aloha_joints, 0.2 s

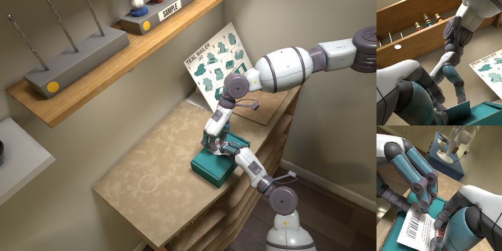R joints 115 34 -99 86 -65 49 138, 779 -3 951, 0 3 -100, 13 99 3, 19, tips 22 39 153, 30 78 154, 6 78 154. L joints 35 18 -36 124 -47 -46 61, 706 16 974, 86 -11 -50, -51 -5 -86, 17, tips 22 -39 153, 30 -77 155, 6 -77 154. Torso joints 448. Base. Camera 381 412 1722, 54 -39 -74, -70 -70 -14
[0.618, 0.307, -0.626, 2.162, -0.826, -0.808, 1.069, 0.14, 0.022, -0.039, 0.153, 0.030, -0.077, 0.155, 0.006, -0.077, 0.154, 2.016, 0.590, -1.722, 1.494, -1.137, 0.854, 2.417, 0.16, 0.022, 0.039, 0.153, 0.030, 0.078, 0.154, 0.006, 0.078, 0.154, 0.448, 0.000, 0.000, 0.000]

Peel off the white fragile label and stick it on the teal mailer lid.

[0.618, 0.308, -0.627, 2.164, -0.825, -0.810, 1.068, 0.13, 0.021, -0.041, 0.152, 0.030, -0.077, 0.155, 0.006, -0.077, 0.154, 2.012, 0.591, -1.722, 1.493, -1.136, 0.852, 2.413, 0.18, 0.021, 0.036, 0.153, 0.030, 0.078, 0.155, 0.006, 0.078, 0.154, 0.448, 0.000, 0.000, 0.000]
